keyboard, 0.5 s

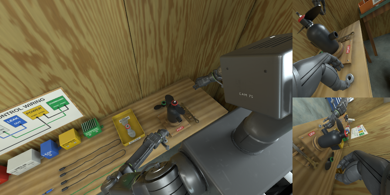R 282 749 676, -21 90 39, -94 -7 -33, 12, tips 12 27 104, 19 51 105, 5 52 105, -8 36 47, -19 35 43. L 36 923 389, 11 99 0, -44 5 -89, 37, tips 13 -14 105, 18 -64 105, 3 -65 105, -11 -65 102, -23 -66 92. Base. Camera 976, -8 77 63, 99 10 0

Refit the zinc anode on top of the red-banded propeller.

R> x12 middle 0 1 1 L> f31 w1
